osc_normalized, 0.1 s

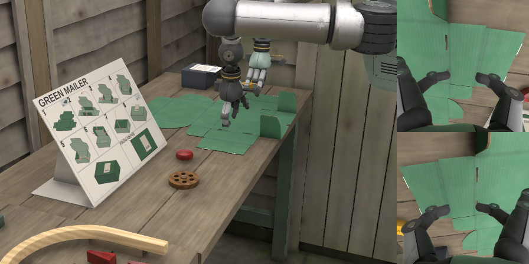R 638 -180 59, -3 9 -100, -30 95 9, 45, tips 0 -32 129, 23 103 129, 0 30 131, -23 103 129. L 538 131 56, 2 -8 -100, -31 95 -8, 44, tips 0 32 129, 23 -103 129, 0 -30 131, -23 -101 131. Base. Camera -392 1446 702, 58 -72 -39, -78 -63 1

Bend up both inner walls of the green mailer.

[0.053, -0.127, -0.046, 0.000, 0.000, 0.000, 0.29, 0.000, 0.000, 0.000, 0.000, 0.000, 0.000, 0.000, 0.000, 0.000, 0.000, 0.000, 0.000, -0.034, 0.130, -0.043, 0.000, 0.000, 0.000, 0.29, 0.000, 0.000, 0.000, 0.000, 0.000, 0.000, 0.000, 0.000, 0.000, 0.000, 0.000, 0.000, 0.000, 0.000, 0.000]
